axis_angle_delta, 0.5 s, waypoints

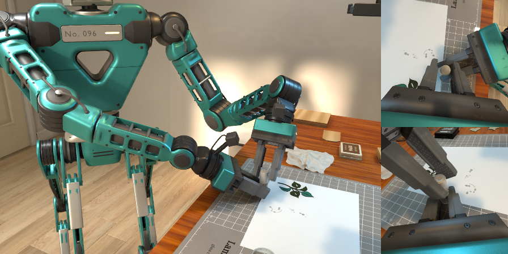R 454 338 24, 27 85 -45, 95 -31 0, 19. L 456 341 65, 40 -41 -82, -72 -69 0, 29. Camera 1064 -43 452, -88 29 -36, 31 95 1

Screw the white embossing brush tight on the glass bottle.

right position: 0.1 0.0 0.0; rotation: -0.57 0.27 -0.78 0.2; gripper: 0.1
left position: -0.1 -0.1 0.2; rotation: 0.71 0.70 0.02 22.6; gripper: 3.0
